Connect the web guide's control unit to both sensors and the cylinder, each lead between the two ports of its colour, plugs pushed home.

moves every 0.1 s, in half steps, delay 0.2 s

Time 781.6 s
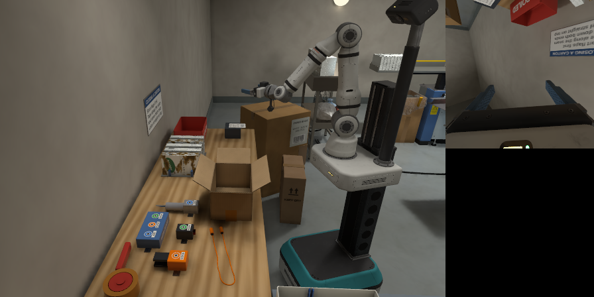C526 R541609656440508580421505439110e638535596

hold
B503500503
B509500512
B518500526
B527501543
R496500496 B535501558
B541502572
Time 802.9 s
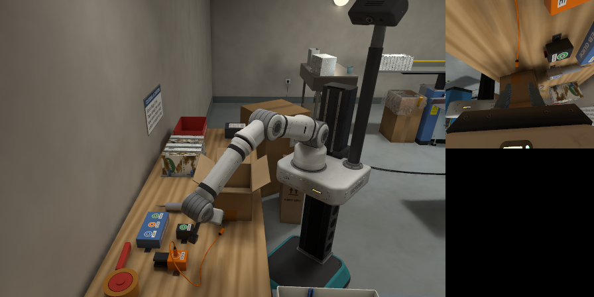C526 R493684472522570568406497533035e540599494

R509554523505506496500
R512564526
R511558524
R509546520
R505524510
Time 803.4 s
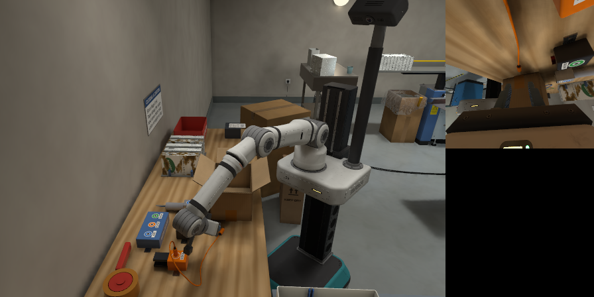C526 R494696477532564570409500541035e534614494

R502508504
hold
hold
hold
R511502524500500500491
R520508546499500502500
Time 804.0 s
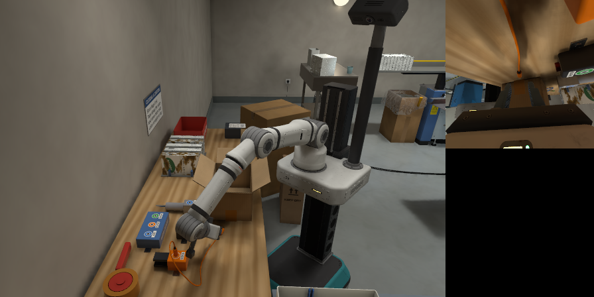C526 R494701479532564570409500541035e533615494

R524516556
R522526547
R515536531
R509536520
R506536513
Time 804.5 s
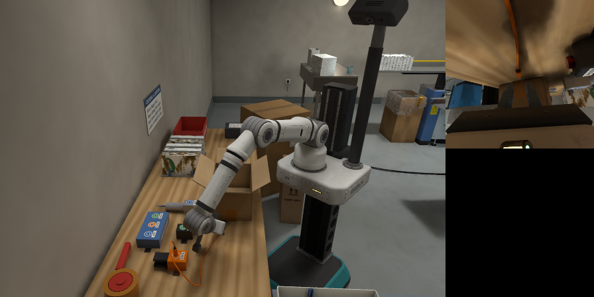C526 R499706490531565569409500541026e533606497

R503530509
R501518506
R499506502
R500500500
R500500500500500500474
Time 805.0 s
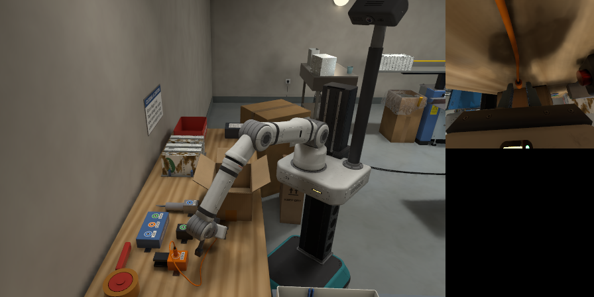C526 R500713492531565569409500541026e532610497

hold
hold
hold
hold
hold
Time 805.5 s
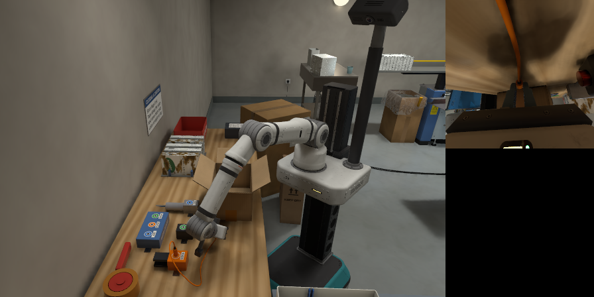C526 R500713492531565569409500541013e532610497

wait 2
R500472500
R502446501
R502424501
R502418501499502502500
R502426497491506513500
R503442492481510526500
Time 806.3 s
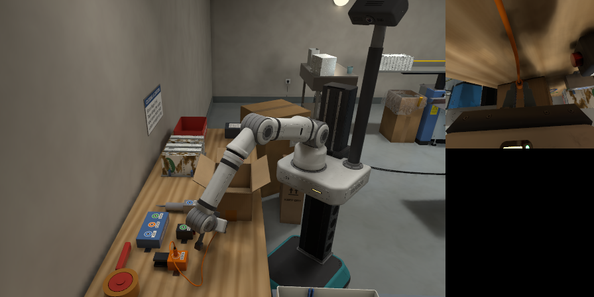C526 R500704492531565569409500541013e534602499

R493452481471514538500
R476460470466516545500
R455466471465518547500
R433472478465518547500
R412474496465520547500
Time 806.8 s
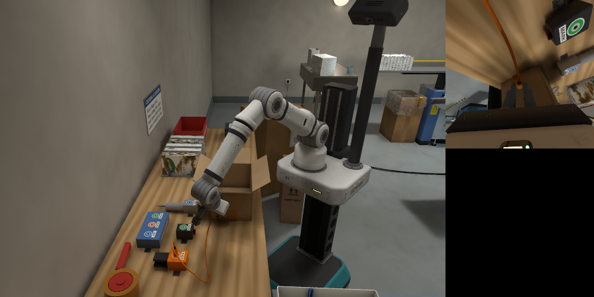C526 R498689489518583553415486551013e542580506

R400474512465522547500
R389476524468524546500
R383480527469524544500
R378488524470526543500
R378494519468528542500
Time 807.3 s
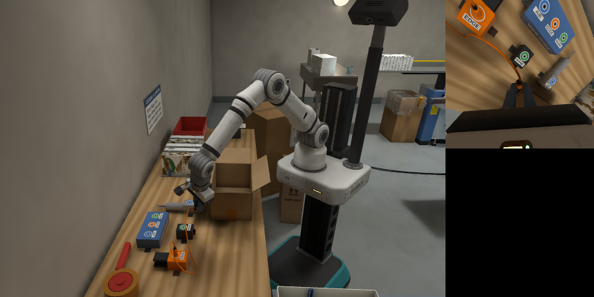C526 R476682488487596525436473572013e543568518

R379504515467530540500
R385514509465532539500
R401528505466532535500
R421534501467528529500
R445534500470524521500
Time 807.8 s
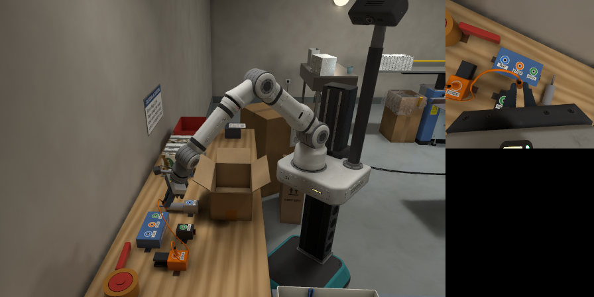C526 R444682493456590505468479592013e535571526

R468530498474518514500
R487532499484512506500
R496536500492506502500
R498524499
hold
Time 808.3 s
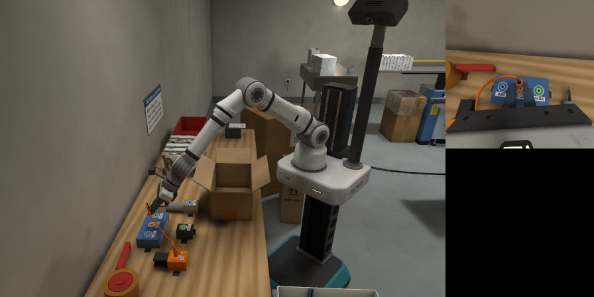C526 R432690493442581494489499599013e529579526

hold
hold
hold
hold
R502504501
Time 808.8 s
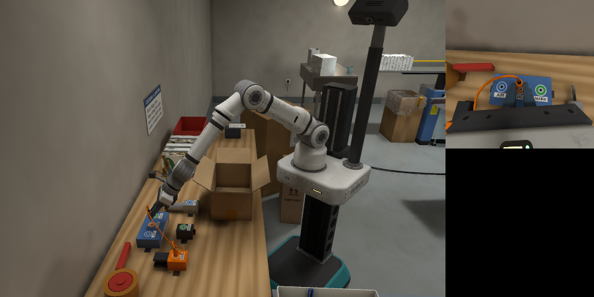C526 R431693493442581494490500599013e527581526

R502508501
R502510501
R502510501
R502510501
R502510501
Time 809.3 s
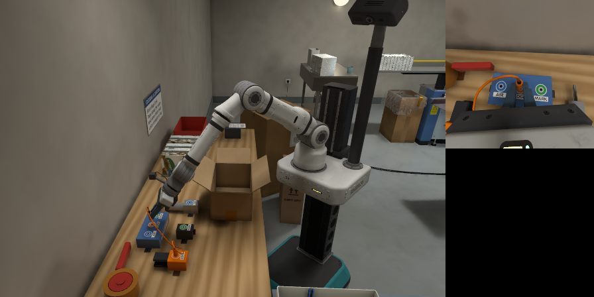C526 R432695493442581494490500599013e527582526

R500510500
R502510501
R500510500
R500510500
R500510500
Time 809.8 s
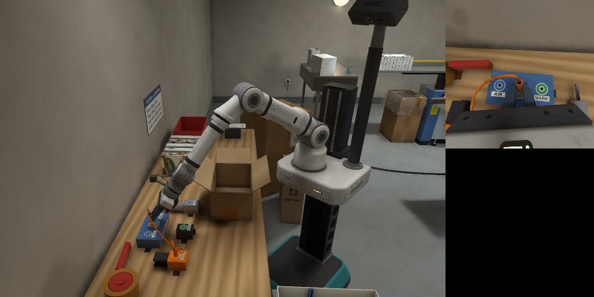C526 R432697493442581494490500599013e526583525

R500510500
R500512500
R500514500
R500516500
R500520500
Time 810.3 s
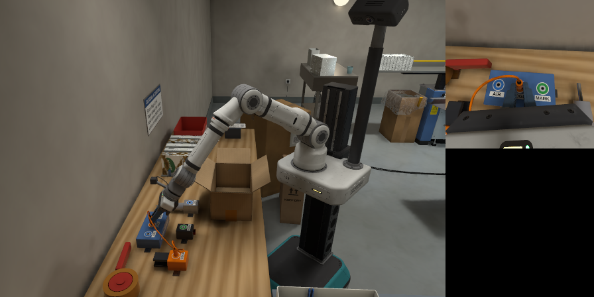C526 R432700493441581494490500599013e525585525

R500524500
R500528500
R500532500
R502536501
R497504498500500500500
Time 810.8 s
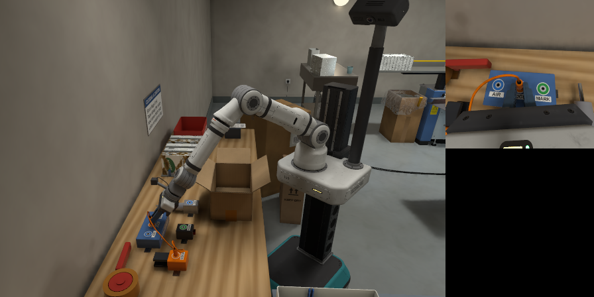C526 R432700493440580494490500599013e525586525

R500504500500500496500
hold
hold
hold
hold
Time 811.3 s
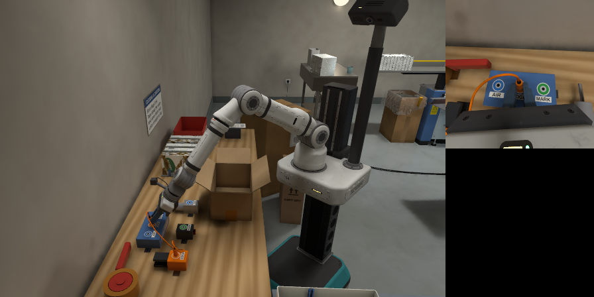C526 R432700493441580494490500599013e525586525

R503502502
R503500502
hold
R503498502
R503498502501500498500
hold
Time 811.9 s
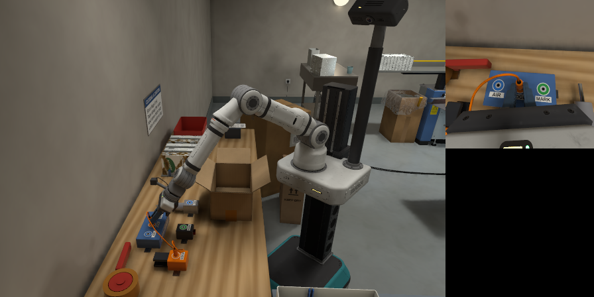C526 R432700493441580494490500599013e525585525

hold
hold
R503500502
R503504502
R503510502
R503514502
